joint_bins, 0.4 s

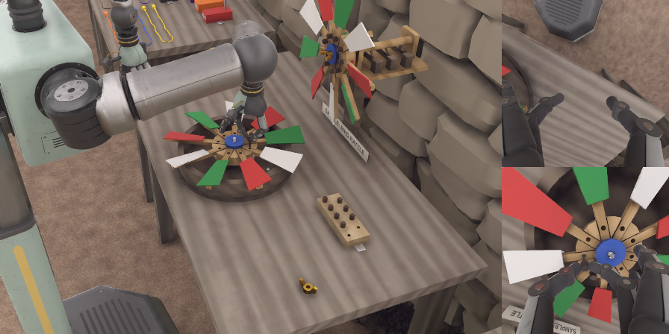R joints 101 15 -112 88 -70 13 46, 551 -53 122, -2 3 -100, -45 89 4, 9, tips 0 -15 144, 23 78 144, 0 12 146, -23 77 145. L joints 114 74 -119 136 -78 2 74, 362 321 142, 1 -6 -100, -24 97 -6, 65, tips 0 42 145, 23 -103 129, 0 -41 146, -23 -102 129. Torso joints 746. Base. Camera -103 -1148 1049, 40 66 -63, 86 -51 1

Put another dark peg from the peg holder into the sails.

125 133 129 128 132 130 124 0 128 128 128 128 128 128 128 128 128 128 128 128 128 128 128 128 128 128 128 133 128 128 128 128 128 128 128 128 128 128 128 128 128 128 128 128
